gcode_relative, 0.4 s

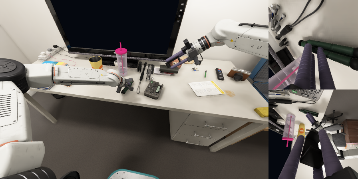R 681 -98 282, 0 74 -67, -65 -51 -56, 41. L 720 166 37, 63 -21 -75, -71 23 -67, 16. Camera 136 14 598, 69 12 -72, 17 -99 0

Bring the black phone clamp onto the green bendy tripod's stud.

T1 G91 G1 X-0.4 Y-0.4 Z0.0 A0.0 B-2.7 C2.4 S31.8
T2 G91 G1 X-0.4 Y0.4 Z-5.0 A0.0 B0.0 C0.0 S13.1
